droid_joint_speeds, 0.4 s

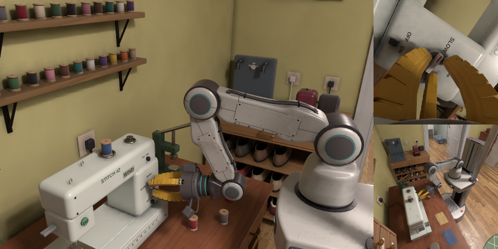R joints -5 72 136 -110 44, 537 43 154, 98 9 -15, 4 72 69, 23. Torso joints 535. Camera 158 804 702, 31 -87 -38, -94 -34 1

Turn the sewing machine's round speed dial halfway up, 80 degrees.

[0.00, 0.01, -0.01, 0.00, 0.50, 0.90, 0.000]
